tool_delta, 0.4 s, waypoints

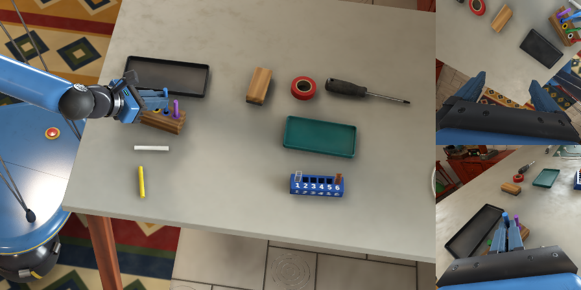R -83 1333 1022, 75 50 43, 50 0 -87, 9. L 52 1153 1267, 2 100 -1, -96 1 -28, 94. Camera 1424, 3 83 56, 100 -4 0

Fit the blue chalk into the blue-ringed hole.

R497500501500500500498 L500500500
